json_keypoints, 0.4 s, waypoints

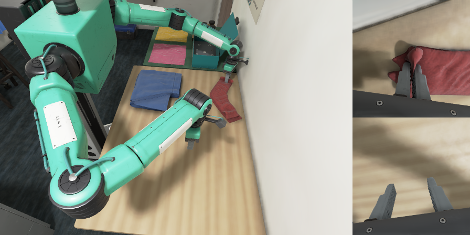R 539 -287 170, 0 1 -100, 0 -100 -1, 52. L 755 284 16, 0 -12 -99, -45 -88 10, 5. Base. Camera 504 -701 804, -4 63 -77, 100 9 3
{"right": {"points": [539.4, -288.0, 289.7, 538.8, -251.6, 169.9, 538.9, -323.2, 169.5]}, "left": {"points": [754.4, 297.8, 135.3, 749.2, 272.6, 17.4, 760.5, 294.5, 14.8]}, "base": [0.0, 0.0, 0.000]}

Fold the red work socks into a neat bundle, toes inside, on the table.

{"right": {"points": [539.1, -288.2, 289.7, 538.6, -251.8, 169.9, 538.8, -323.4, 169.6]}, "left": {"points": [748.5, 276.2, 155.7, 744.6, 256.7, 36.9, 753.3, 274.6, 35.3]}}
